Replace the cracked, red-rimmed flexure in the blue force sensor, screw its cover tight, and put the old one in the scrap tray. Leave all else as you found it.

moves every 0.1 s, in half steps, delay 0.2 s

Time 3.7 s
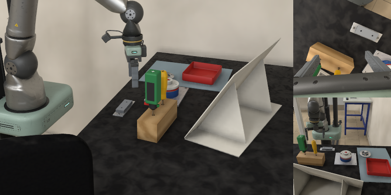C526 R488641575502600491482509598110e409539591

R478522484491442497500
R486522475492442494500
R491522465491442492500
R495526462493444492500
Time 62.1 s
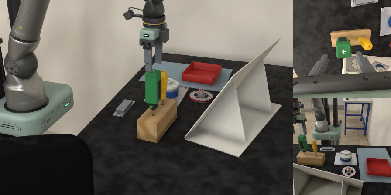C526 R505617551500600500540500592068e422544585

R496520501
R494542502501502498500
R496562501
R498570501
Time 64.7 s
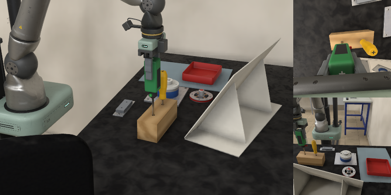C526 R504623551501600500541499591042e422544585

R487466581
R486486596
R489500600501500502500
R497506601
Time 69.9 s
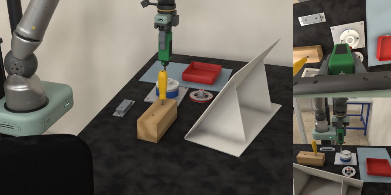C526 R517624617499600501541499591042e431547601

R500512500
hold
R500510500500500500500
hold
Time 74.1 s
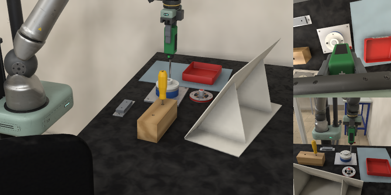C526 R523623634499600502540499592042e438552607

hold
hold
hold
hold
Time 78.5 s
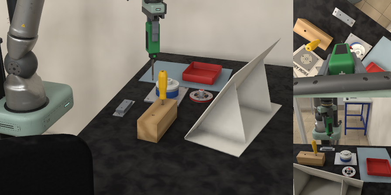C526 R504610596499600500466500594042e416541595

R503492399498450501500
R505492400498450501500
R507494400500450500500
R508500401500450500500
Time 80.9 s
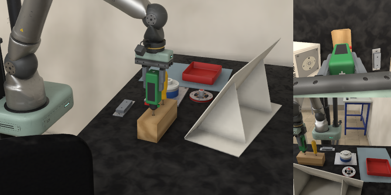C526 R505636551499600499409500541042e425547579

hold
hold
hold
hold
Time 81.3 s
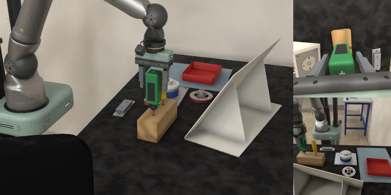C526 R505636551499600499409500541066e425547579

hold
R500480500
R500458500
R500440500
R501432502
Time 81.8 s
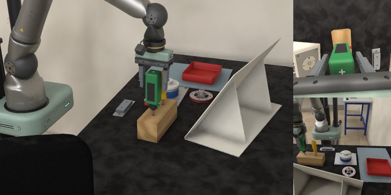C526 R505633551499600499409500541066e424546579

R504442507
R512464517502502499497
R526484538504504499500
R542498560504506499500
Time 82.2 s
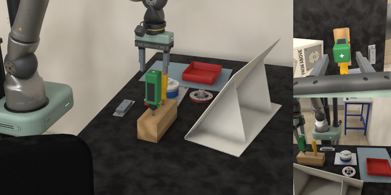C526 R506620552499600499409500541066e422545581

R554512575504506499497
R558518581503508497494
R557522583505508496500
R556522581505508496497
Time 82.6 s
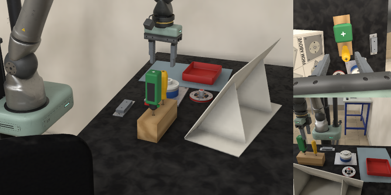C526 R514620564500600502411499545060e427547582

R558524581505508496500
R557524583505508496497
R556526581503508497500
R558528581503508497497
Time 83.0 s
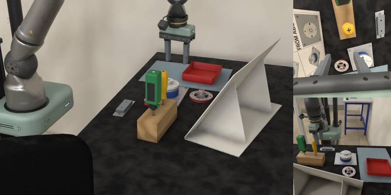C526 R527625582503600505414500551054e437551585

R556534579505508496500
R553540576505508496500
R551550570503506497500
R547560565503506497496
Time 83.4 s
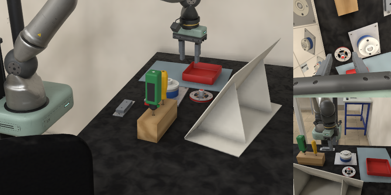C526 R541632602505600508418500557048e451561592

R540572557503506497500
R533580546503504497500
R525586534
R515584521501502498500
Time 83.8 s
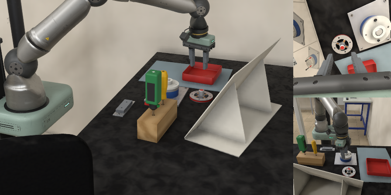C526 R550645615507599510420500560044e458569596

R507568510
R501544504
R500520500
hold
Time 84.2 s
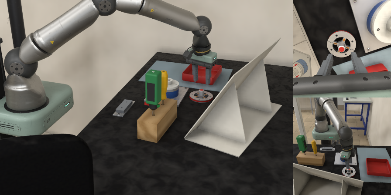C526 R554664620508599511421500561044e465577598

hold
R500500500
R500502500
R500512500
R499522498
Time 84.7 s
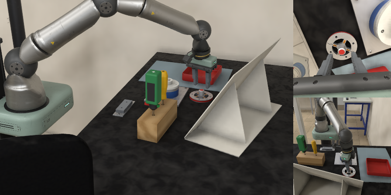C526 R554665620509599511421500561044e465577598

R499528498
R500530500
R500528500
R500522500
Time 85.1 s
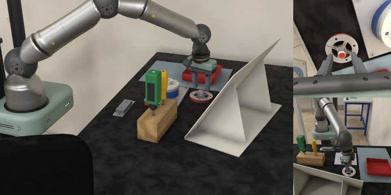C526 R554669620509599511421500561044e466579598

R500512500
hold
hold
R500498500500500500460
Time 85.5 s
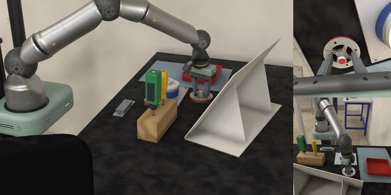C526 R554674620509599511421500561044e467581598

R500500500500500500460
R500500500500500500465
hold
hold
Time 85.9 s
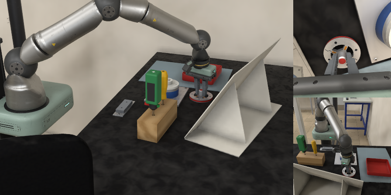C526 R554674620509599511421500561021e467581598

hold
R501484504
R502466512
R504458541
R507462571
R507468592
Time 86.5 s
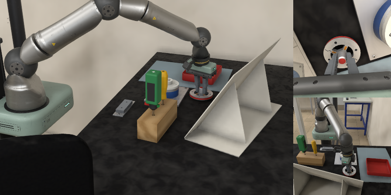C526 R555669622509599511421500561021e466579600

R508474600
R509480604
R509482604
R510488601
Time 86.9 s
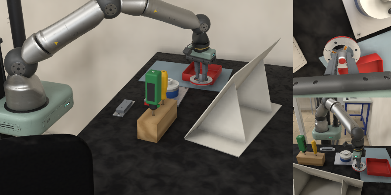C526 R556663640509599511421500561021e467582609

R509496598
R506512574
R503526545
R504538520
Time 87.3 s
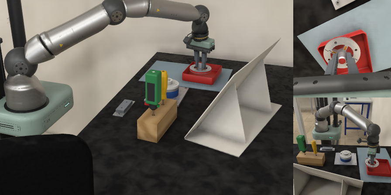C526 R558661663508599511421500561021e470592623

R502548506
R500540500
R499528498
R500512500
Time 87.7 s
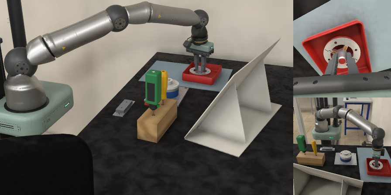C526 R559669669509599511421500561021e472599627

hold
hold
R500500500
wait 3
R500500500500500500522
hold
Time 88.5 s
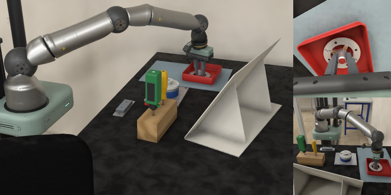C526 R559672669509599511421500561021e472600626

hold
hold
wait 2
R500486500
R500470500
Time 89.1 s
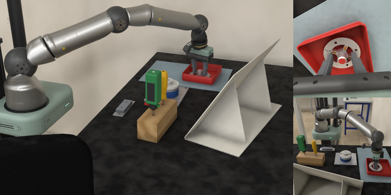C526 R559672669509599511421500561043e472600626

R500452500
R498442499500500500519
R488430495
R481422491500500500535
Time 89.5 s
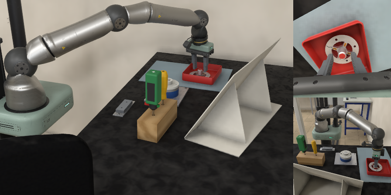C526 R559666669509599511421500561043e472598626

R471428486
R464440484501500502518
R469454487
R479472492
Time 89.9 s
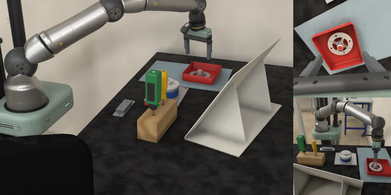C526 R555650667509599511421500561095e467587624

R489488497
hold
R500500500
hold
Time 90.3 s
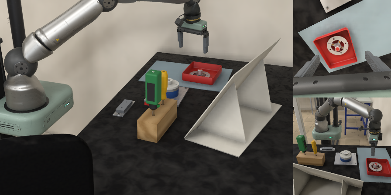C526 R550643665508599511421500561110e463578621

hold
hold
hold
hold
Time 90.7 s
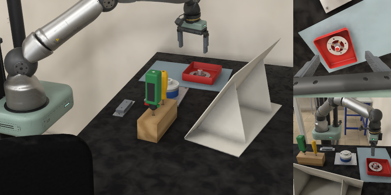C526 R550643665508599511421500561110e463578621

hold
hold
hold
hold
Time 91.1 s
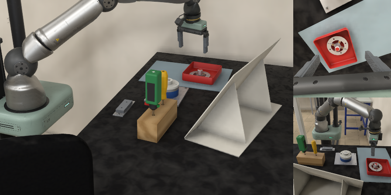C526 R550643665508599511421500561110e463578621

done
